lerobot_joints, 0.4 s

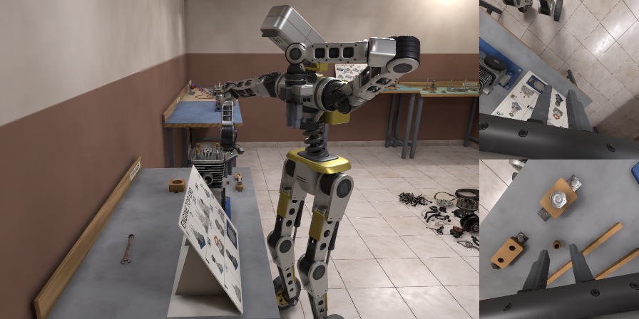R joints 55 75 -101 125 -127 61 -60, 259 -298 815, 0 0 -100, 86 52 0, 32. L joints -18 122 39 121 -55 88 -134, 330 270 1182, 0 0 -100, 0 100 0, 24. Torso joints 479. Base. Camera 1028 1144 1431, -48 -82 -32, -87 50 0
{"right_j1.pos": 54.6, "right_j2.pos": 75.1, "right_j3.pos": -100.6, "right_j4.pos": 125.2, "right_j5.pos": -126.8, "right_j6.pos": 61.1, "right_j7.pos": -60.2, "right_grip.pos": 29, "left_j1.pos": -18.2, "left_j2.pos": 122.5, "left_j3.pos": 39.0, "left_j4.pos": 120.8, "left_j5.pos": -55.3, "left_j6.pos": 87.8, "left_j7.pos": -133.8, "left_grip.pos": 22, "t1.pos": 478.8, "forward.pos": 0.0, "left.pos": 0.0, "turn_left.pos": 0.0}

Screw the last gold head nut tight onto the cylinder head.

{"right_j1.pos": 53.1, "right_j2.pos": 74.4, "right_j3.pos": -101.6, "right_j4.pos": 123.3, "right_j5.pos": -128.6, "right_j6.pos": 58.7, "right_j7.pos": -64.2, "right_grip.pos": 29, "left_j1.pos": -18.2, "left_j2.pos": 122.5, "left_j3.pos": 39.0, "left_j4.pos": 120.8, "left_j5.pos": -55.3, "left_j6.pos": 87.8, "left_j7.pos": -133.8, "left_grip.pos": 22, "t1.pos": 478.8, "forward.pos": 0.0, "left.pos": 0.0, "turn_left.pos": 0.0}
